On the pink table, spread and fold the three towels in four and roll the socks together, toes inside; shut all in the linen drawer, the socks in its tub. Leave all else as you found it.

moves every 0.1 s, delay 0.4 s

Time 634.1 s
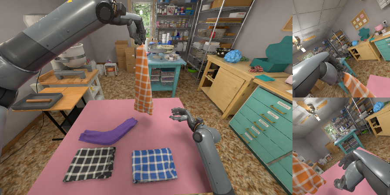C537 R540609358413526542544500590040t517518623i526575625m506575625r485575621e568624229 L491512375529590533452544424000t517452620i525441625m506449622r487449621e403528296 E500537

R498500498500502500500e499500497 L501501503498488494500
R498499499500502500500e498500497 L501501503498488494500
R498499499499503500500e498500498 L501501503498487495500
R498500499499503499500e498500497 L501500503498487495500
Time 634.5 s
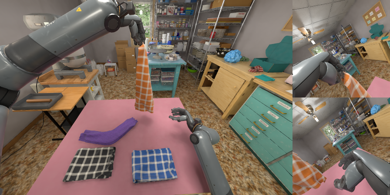C537 R539609358415527546548500588040t517518623i526575625m506575625r485575621e568623228 L491513377530588536472544415000t517452620i525441625m506449622r487449621e404527296 E500537

R498500499500503499500e498500497 L502500503498487494500
R497500499e498500497 L502501504498487494500
R497500499500502500500e497501497 L502501504498488495500
R498500499500503500500e496501497 L502500503498488495500
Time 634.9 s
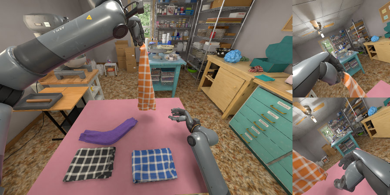C537 R538609358417528549551501586040t517518623i526575625m506575625r485575621e568624227 L492513379530587539493543410000t517452620i525441625m506449622r487449621e406527298 E500537

R498500499500503500500e496501497 L502500503498487495500
R497500499500503500500e496500498 L502500503498487494500
R497500499500503499500e496500498 L502500503498487494500
R497500499500503499500e496500498 L502500502498488495500
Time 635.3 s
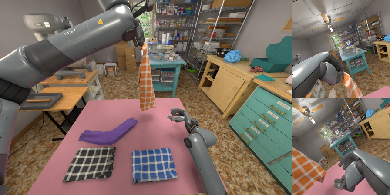C537 R537609357419528552554500584040t517518623i526575625m506575625r485575621e566624225 L492513380530586542514539409000t517452620i525441625m506449622r487449621e410526299 E500537

R497500498500503500500e495501498 L502500502498488495500
R497500498500502500500e495501498 L502500503498487495500
R497499499500502500500e496500499 L503500503498487495500
R497499499499503500500e496500499 L503500502497487494500
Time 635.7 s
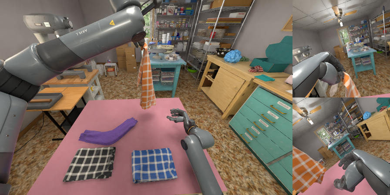C537 R536609357422529556558500581040t517518623i526575625m506575625r485575621e564624225 L493513382530585544535534413000t517452620i525441625m506449622r487449621e415525302 E500537

R497500499499503500500e496500498 L503500502497487494500
R497500499500503499500e496500498 L502500502498487495500t505477487
R497500499e496500498 L502499502498487495500
R497500499500502500500e496501498 L503499502498488495500
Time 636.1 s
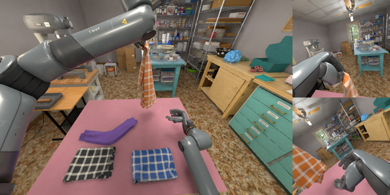C537 R535609357424529559561501579040t517518623i526575625m506575625r485575621e562624224 L494513383528584547554526420000t517452620i525441625m506449622r487449621e422523304 E500537

R497500499500503500500e496501499 L504500502498488495500
R497500499500503500500e497500499 L503500502499487494500
R497499499500502500500e497500499 L503500502499487494500
R497499499500502500500e496500499 L503500502498487495500
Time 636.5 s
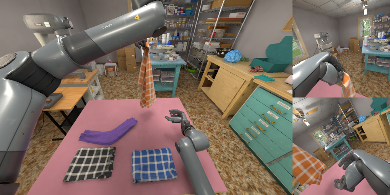C537 R534609356427530561564500577040t517518623i526575625m506575625r485575621e560624223 L495513384526583549571518432000t517452620i525441625m506449622r487449621e429521305 E500537

R497500499500503500500e497500499 L503499502498487495500
R497500499500503499500e497500499 L503499502498488495500
R497500499e498500500 L503500501498489495500m500505498
R497500499500501500500e500500500 L503500501499490495500i498522491
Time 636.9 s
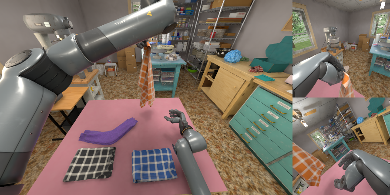C537 R533609356429530564567501574040t517518623i526575625m506575625r485575621e559624222 L497514386523583551584510447000t517451620i525441625m506449622r487449621e438520306 E500537

R498500499500502500500e503500500 L502500501500493497500
Re504500500 L501499500500495498500
Lr500501500
hold
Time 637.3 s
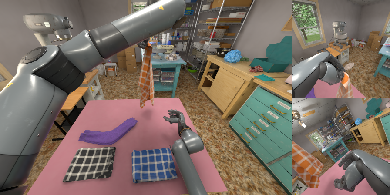C537 R531609356432531566570500572040t517518623i526575625m506575625r485575621e558624222 L498514386521582553592501462000t517451620i525441625m506449622r487449621e446518305 E500537

hold
hold
hold
hold
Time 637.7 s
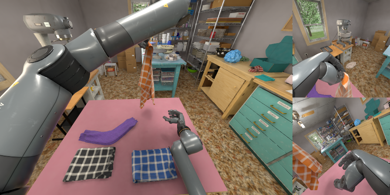C537 R531609356433531567571500571040t517518623i526575625m506575625r485575621e559624222 L498513386520582554594499466000t517451620i524442625m506449622r487450621e448518305 E500537

L500500500
hold
hold
hold
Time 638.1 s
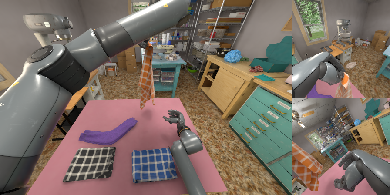C537 R531609356433531567571500571040t517518623i526575625m506575625r485575621e559624222 L498513386520582554594500466000t517451620i524442625m506449622r487450621e448518305 E500537

hold
hold
hold
hold
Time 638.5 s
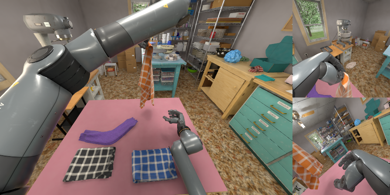C537 R531609356433531567571500571040t517518623i526575625m506575625r485575621e559624222 L498513387520582554594500466000t517451620i524442625m506449622r487450621e448518305 E500537

hold
hold
Re516498503
R500499500e531496506
Re536494508
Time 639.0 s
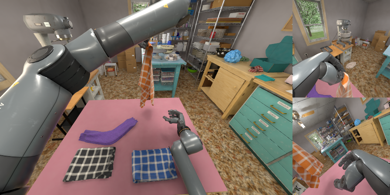C537 R531609356433531567571500571040t517518623i526575625m506575625r485575621e559624222 L498513387520582554594500466000t517451620i524442625m506449622r487450621e448518305 E500537

Re536492509
Re536490510
R500499500e535488511
R500499500501501500500e528489511
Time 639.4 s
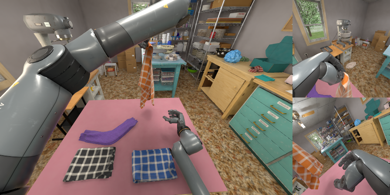C537 R531609356433531567571500571040t517518623i526575625m506575625r485575621e570623224 L498514387520582554594500466000t517451620i524442625m506449622r487450621e448518305 E500537

R498498500501503500500e509497506
R495497500501505501500e490505501
R491495499502507501500
R489495500503509501500
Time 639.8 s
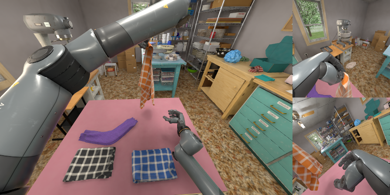C537 R531609356433531567571500570040t517518623i526575625m506575625r485575621e584618229 L498514387520582554594500466000t517451620i524442625m506449622r487450621e448518305 E500537

R487494501503511501500
R486494502503513501500e466509505
R485494503503513502500e475506511
R484494504503512502500e483503517
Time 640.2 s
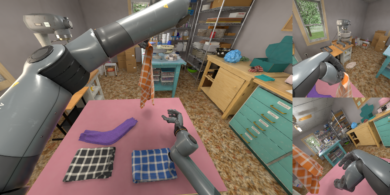C537 R528607356440528575578499562040t517518623i526575625m506575625r485575621e576622229 L498513387520582554594500466000t517451620i524442625m506449622r487450621e448518305 E500537

R484494505503512501500e487502522
R484495506503513501500t500501500m500499500e487501527
R483495510503513502500e486499532
R483495514503512501500e483497533
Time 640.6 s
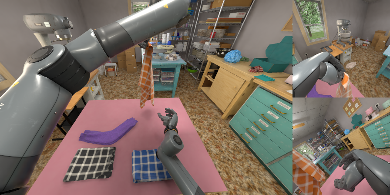C537 R522604358455524586589499546040t517518623i526575625m506575625r485575621e564624233 L498514387520582554594500466000t517451620i524442625m506449622r487450621e448518305 E500537

R485496517503510501500i500499500r500499500e479495530
R487497518502508501500
R491498514501506501500
R494499509501504500500
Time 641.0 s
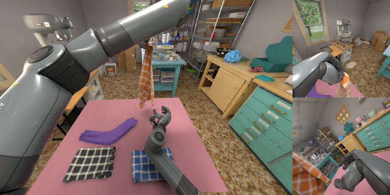C537 R516602362473519594596499528039t517519623i526575625m506574625r485575621e557624247 L498513387520582554594500466000t517451620i524442625m506449622r487450621e448518305 E500537

R497499504501502500500
hold
hold
hold
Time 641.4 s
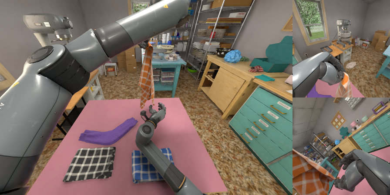C537 R512601369482516597598500518039t517519623i526574625m506574625r485574621e550622255 L498514387520582554594500466000t517451620i524442625m506449622r487450621e448518305 E500537

hold
hold
hold
hold
hold
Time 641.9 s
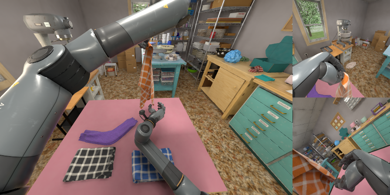C537 R511601369483516597598500517039t517519623i526574625m506574625r485574621e549622256 L498514387520582554594500466000t517451620i524442625m506449622r487450621e448518305 E500537

hold
hold
hold
R499501503
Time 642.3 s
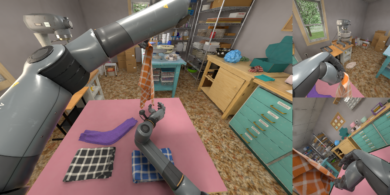C537 R511601369483516597598500517039t517519623i526574625m506574625r485574621e549622255 L498514387520582554594500466000t517451620i524442625m506449622r487450621e448518305 E500537

R497502507t500502500i500499500m500498500r500499500
R496502512t500504500i500497500m500499500
R496503515t500501500m500498500r500498500
R497503516t500503500i500498500r500498500
R498503515t501510499i500494499m500496500r500497500
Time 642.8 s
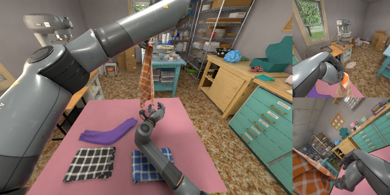C537 R511601371483516597598500517038t517519623i526574625m506574625r485574621e549622257 L498514387520582554594500466000t517451620i524442625m506449622r487450621e448518305 E500537

R498502512t500499500i500499500m500499500
R499501508t500506499i500496499m500497499
R500500504t500497501i500502500m500499500
hold
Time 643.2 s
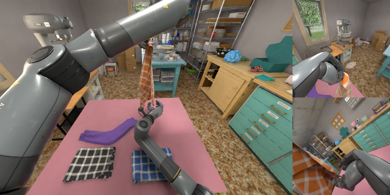C537 R509603377483516597598500517030t517524623i526570625m506571625r485571621e547620262 L498514387520582554594500466000t517451620i524442625m506449622r487450621e448518305 E500537

Rt500497501m500501501
Rt500501500i500499500m500498500r500498500
Rt500505499m500499500
Rt500502500i500499501m500498500r500498500
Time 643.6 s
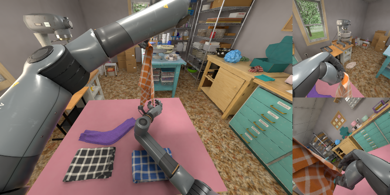C537 R509603380483516597598500517028t517525623i526569624m506569624r485570621e546619263 L498514387520582554594500466000t517451620i524442625m506449622r487450621e448518305 E500537

Rt500504499i500499500
Rt501509498i500496499m500497499r500497500
Rt499500500i500499500m500499500
Rt500507498i500495499m500497499
Rt499496501i500500501m500499500
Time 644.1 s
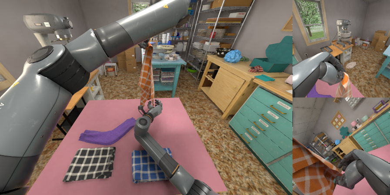C537 R509603380483516597598500517025t517527623i525568625m506568625r486568621e546619263 L498514387520582554594500466000t517451620i524442625m506449622r487450621e448518305 E500537

Rt500502500i500498500
Rt501509498i500495499m500497499r500496500
Rt501500500i500499499m500500501r500497500
Rt501506499i500495499m500497500r500495500
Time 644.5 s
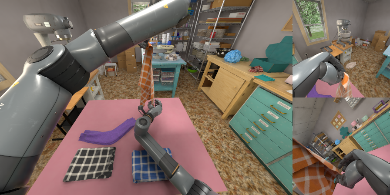C537 R509603380483516597598500517016t517533622i525564624m506566624r486565621e546619263 L498514387520582554594500466000t517451620i524442625m506449622r487450621e448518305 E500537

Rt499494502i500503501m500501501r500499500
Rt500504499i500497500m500498499r500498500
Rt499496501i500501501m500498500
Rt500501500m500499500r500498500
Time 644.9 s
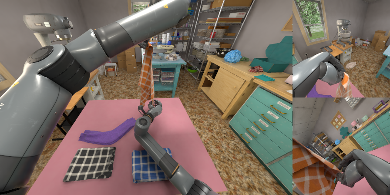C537 R509603380483516597598500517011t518536622i525562623m506564624r486562621e546619263 L498514387520582554594500466000t517451620i524442625m506449622r487450621e448518305 E500537

Rt501510497i500495498m500497499r500501500
Rt500498501i500499500m500500501r500501500
Rt501506498i500495498m500497499r500498500
Rt501511496i499492498m500496499r500496500
Rt502519492i499489496m500493497r500496500
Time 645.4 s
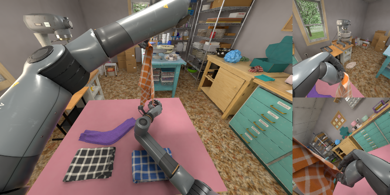C537 R509603380483516597598500517010t517535622i525561624m506562624r486560621e546619263 L498514387520582554594500466000t517451620i524442625m506449622r487450621e448518305 E500537

Rt503523488i499486494m500492497r500497500
Ri499485494r500498500
Rt504520490r500498500
Rt504520490i499485494m500494498
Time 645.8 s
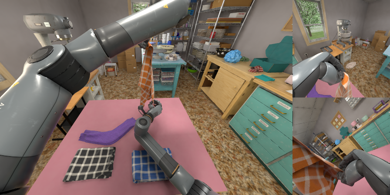C537 R509603380483516597598500517000t518542620i524556623m506558623r486558621e546619263 L498514387520582554594500466000t517451620i524442625m506449622r487450621e448518305 E500537

Rt504521489i499484493r500498500
Rt504521489m500493497
Rt504522489i499483493m500493497r500498500
hold
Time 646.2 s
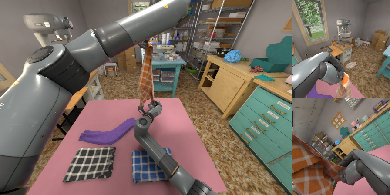C537 R509603380483516597598500517000t517546619i524556623m506556623r487555621e546619263 L498514387520582554594500466000t517451620i524442625m506449622r487450621e448518305 E500537

hold
Rt504522488i499482492m500492497r500499500
hold
Rt504523488
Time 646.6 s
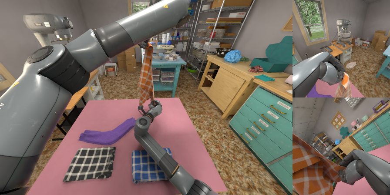C537 R509603380483516597598500517000t517546620i524556624m506556623r487553621e546619263 L498514387520582554594500466000t517451620i524442625m506449622r487450621e448518305 E500537

hold
Rm500492496
Ri498481492r500499500
hold
Rm500491496
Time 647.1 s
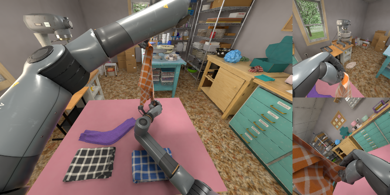C537 R509603380483516597598500517000t517546620i524556624m506555624r487552621e546619263 L498514387520582554594500466000t517451620i524442625m506449622r487450621e448518305 E500537

Rt504524487
hold
R503498500499499499500 L500499500499501500500
R507497500498497497500 L499499500499503501500
R512495501497496495500 L498498501500505503500
R515493501497495494500 L498498501500506503500
R517492502496494494500e525500501 L497498501499507503500
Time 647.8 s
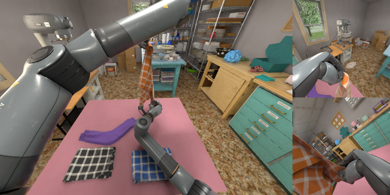C537 R510603380482517597598499518000t517546620i524556624m506555624r487551621e546619263 L498514387520582553594499465000t517451620i524442625m506449622r487450621e448518305 E500537

R519492502495494493500e531497505 L497498501499508504500
R520491502495493492500e528497503 L498498502499509504500
R520490502495493492500 L498499502499509504500
R520489503495494492500e514500496 L497499501499508504500
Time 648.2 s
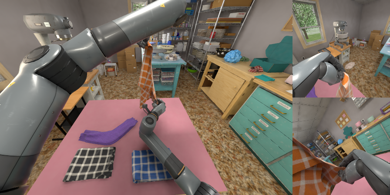C537 R516600380476523594596492526000t517546620i524555624m506555624r487551621e554620262 L497513387521584550590503457000t517451620i524442625m506449622r487450621e445518305 E500537

R520489503495494492500 L496499502499508504500
R520489503495493492500i498481491r500499500 L497499502499508504500
R520488503495493492500 L498499502499508504500
R521488503495494493500 L498500502499508504500
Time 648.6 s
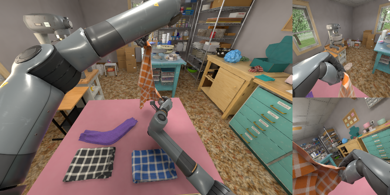C537 R524596381470533589591483537000t517546620i524556624m506555624r487551621e564619262 L496512388522586546583508445000t517451620i524442625m506449622r487450621e441518305 E500537

R520488503495494493500 L498500502499508503500
R520487504495493492500 L498499502499508503500
R520486504495493492500e526487506 L498499502499508504500
R521486503495493492500 L499500502499508504500
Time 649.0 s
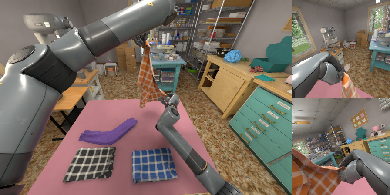C537 R533592382466544583585476547000t516546620i524556624m506555624r487550621e572617263 L495512389522588542575513435000t516451620i524442625m506449622r487450621e438518305 E500537

R522486503495493492500 L499501502499508503500
R522484504495493492500 L498502502499508503500
R521483504495493493500 L498503502499507504500
R521483504495493493500 L498504502499507504500
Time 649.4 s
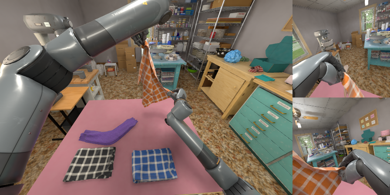C537 R542586384463554576575469558000t516547620i524556624m506555624r487550621e582612265 L494512389522590538566515426000t516450620i524442625m506449623r487450621e436519305 E500537

R522482504495493492500e525477507 L499505502500508503500m500506497
R522482504495494492500e524475506 L500505502500508503500e493500499
R521482505496494492500 L499505502499507503500
R520483505495493492500 L498505502499507503500
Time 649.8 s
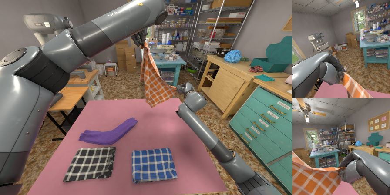C537 R551580385462564567565466568000t516547620i524556624m506555624r487550621e592604268 L494514390520592534556518419000t516450620i524442625m506449623r487450621e434519305 E500537

R519483505495493492500 L499507503499507503500
R518483505495493492500 L499508503499507503500
R517484506495493493500 L499508503499507503500
R515485506495494493500 L499508503499507503500
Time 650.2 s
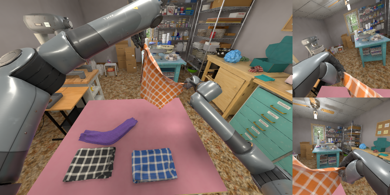C537 R560573387464573559553464577000t516547620i524556624m506555624r487550621e601594270 L493516391520593531545520413000t516450620i524442625m506449623r487450621e431520305 E500537

R513486506495494492500 L499509503499507503500
R512487507495493492500 L499512503499506503500
R511488507495493492500 L499514504500506503500
R511489508495493492500 L499517504500507503500
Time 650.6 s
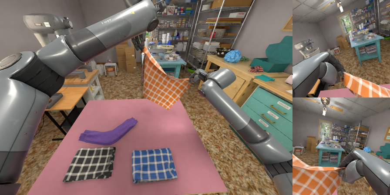C537 R568566389468581549540464584000t516547620i524556624m506555624r487550621e606583273 L493520393518594528535520408000t516450620i524442625m506449623r487450621e429522305 E500537

R510489509495493492500 L500519504499507503500
R509489509495494492500 L499521504499506503500
R508490509495494492500 L499524504499506503500
R508491510495493493500 L499526504499506503500e494509501
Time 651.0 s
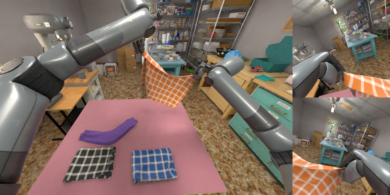C537 R573561392474588540526467591000t516547620i524556624m506555624r487550621e608574278 L493526394516595525524521405000t516450620i524442625m506449623r487450621e426526306 E500537

R507492510496493493500 L500527504499506503500e493510500
R506493510496494493500 L500527504500505502500e494511501
R505493510496494493500 L500526504500505502500
R503494509496494493500 L499524504499505502500
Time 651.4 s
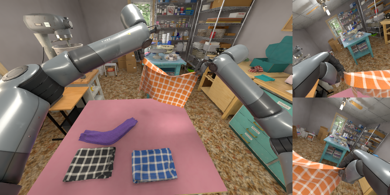C537 R577557397481593530513472595000t516547620i524556624m506555624r487550621e606566284 L492537396513597522514520403000t516450620i524442625m506449623r487450621e424530306 E500537

R502495508497495494500 L499521504499504502500
R502497506498497496500 L500515502500503501500
R501498503499498498500 L501510501
R501499501499499499500 L501504500500501500500
